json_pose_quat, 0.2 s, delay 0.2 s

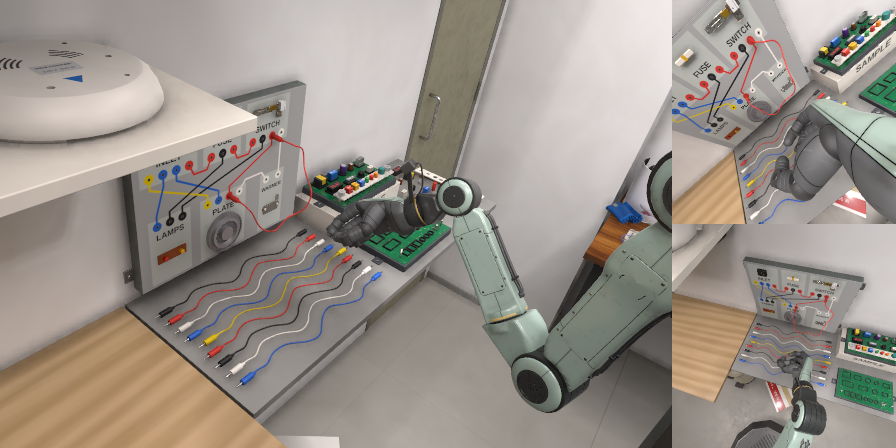R 481 324 197, -18 87 -47, 92 -2 -40, 9, tips 22 36 129, 23 76 131, 8 53 89, -13 48 79. Base. Camera -302 610 790, 78 -29 -55, -26 -96 13
{"arm": {"position": [0.481, 0.324, 0.197], "rotation": [0.465, -0.678, -0.523, -0.224], "gripper": 0.009, "thumb": [0.022, 0.036, 0.129], "index": [0.023, 0.076, 0.131], "middle": [0.008, 0.053, 0.089], "ring": [-0.013, 0.048, 0.079]}, "base": [0.000, 0.000, 0.000]}

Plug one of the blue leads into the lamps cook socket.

{"arm": {"position": [0.417, 0.396, 0.139], "rotation": [0.369, -0.598, -0.689, -0.175], "gripper": 0.010, "thumb": [0.022, 0.035, 0.129]}}
